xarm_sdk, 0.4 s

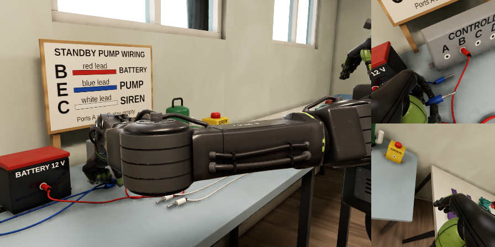R 463 -363 304, 0 0 -100, 100 0 0, 96, tips 15 -12 123, 21 106 124, 4 106 125, -13 107 122, -28 104 102. L 482 511 34, 14 -29 -95, -90 -43 0, 2, tips 18 -34 106, 18 -58 108, 7 -44 66, -10 -42 58, -21 -40 53. Base. Camera -300 665 352, 89 -41 -19, -42 -91 0
right.set_servo_cartesian([463.1, -363.1, 304.5, -179.9, 0.0, 89.9])
right.set_gripper_position(850)
right.move_thumb(14.9, -12.0, 123.1)
right.move_index(21.1, 105.6, 124.2)
right.move_middle(3.9, 106.3, 125.3)
right.move_ring(-12.6, 106.7, 121.6)
right.move_little(-28.2, 104.4, 102.2)
left.set_servo_cartesian([482.0, 510.6, 34.0, -179.7, -18.7, -64.8])
left.set_gripper_position(21)
left.move_thumb(17.6, -33.8, 105.9)
left.move_index(18.2, -58.4, 108.4)
left.move_middle(6.7, -44.0, 65.5)
left.move_ring(-10.0, -41.7, 58.3)
left.move_little(-21.5, -40.5, 52.8)
base.move(0.0, 0.0, 0.0)

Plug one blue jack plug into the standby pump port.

right.set_servo_cartesian([462.9, -363.6, 304.3, -180.0, -0.1, 89.9])
left.set_servo_cartesian([460.4, 435.8, 68.0, -179.8, -18.7, -64.8])
left.set_gripper_position(0)
left.move_thumb(17.6, -35.8, 104.9)
left.move_index(19.2, -53.4, 105.4)
left.move_middle(6.7, -44.1, 65.5)
left.move_ring(-9.9, -42.4, 58.0)
left.move_little(-21.5, -41.4, 53.2)
base.move(0.1, 0.0, 0.0)
